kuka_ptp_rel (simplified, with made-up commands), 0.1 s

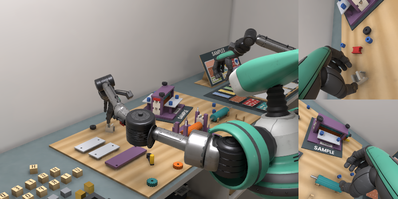R joints 149 61 -106 100 95 -75 30, 576 -251 1048, 1 0 -100, 99 17 0, 31, tips 15 24 124, 22 70 125, 4 69 125, -13 71 122, -27 72 109. L joints 110 31 -83 46 103 -65 -45, 756 217 893, 14 11 -98, -59 81 1, 37, tips 15 -21 125, 21 -73 125, 4 -73 125, -12 -73 122, -28 -75 109. Torso joints 124. Base. Camera -526 974 1566, 75 -56 -37, -59 -81 2

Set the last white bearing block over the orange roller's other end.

R: PTP_REL {A1 -0.23, A2 0.18, A3 0.39, A4 -0.82, A5 0.89, A6 -0.04, A7 -2.19}
L: PTP_REL {A1 0.01, A2 0.08, A3 0.00, A4 0.11, A5 0.00, A6 0.01, A7 0.04}
L: GRIP(37.0)
